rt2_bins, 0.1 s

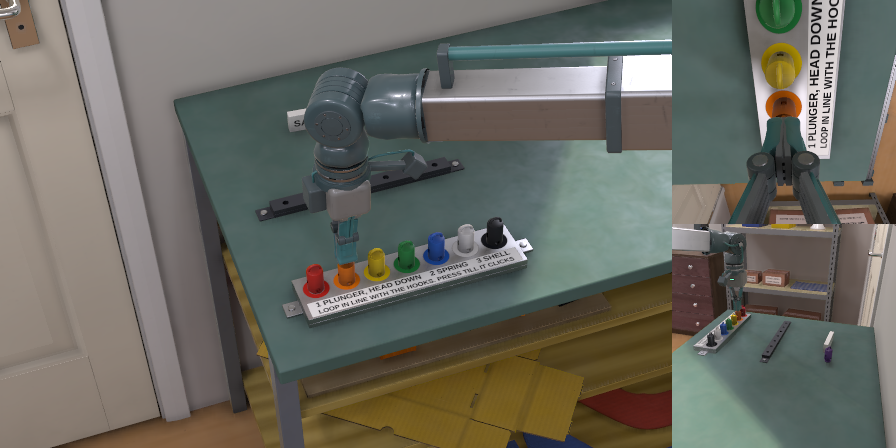R 826 -233 70, 1 -1 -100, -25 97 -1, 0. Base. Camera 864 810 1059, -2 -74 -67, -100 7 -5

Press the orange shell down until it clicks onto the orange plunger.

0 128 128 130 128 128 128 255 128 128 128
